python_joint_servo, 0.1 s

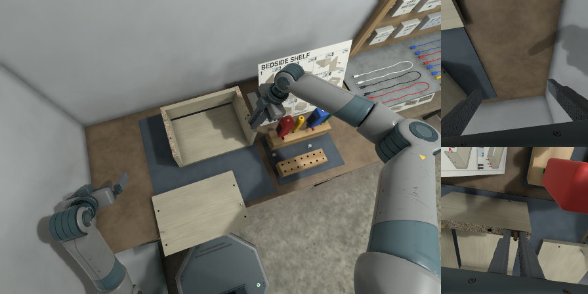R joints 66 53 -77 86 92 -73 -61, 630 -330 1024, -1 31 -95, -100 -1 1, 16. L joints 10 3 1 129 4 -103 2, 573 256 1037, 57 0 -82, 0 100 0, 128. Torso joints 920. Base. Camera 301 -81 1810, 33 -11 -94, -32 -95 0
right.servo_j([1.146, 0.922, -1.346, 1.507, 1.605, -1.282, -1.063])
right.gripper.move(0.016)
left.servo_j([0.168, 0.061, 0.012, 2.253, 0.065, -1.805, 0.034])
left.gripper.move(0.128)
torso.move(0.920)
base.move(0.000, 0.000, 0.000)

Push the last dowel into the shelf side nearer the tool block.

right.servo_j([1.153, 0.928, -1.344, 1.515, 1.609, -1.289, -1.059])
left.servo_j([0.167, 0.061, 0.013, 2.253, 0.066, -1.807, 0.034])
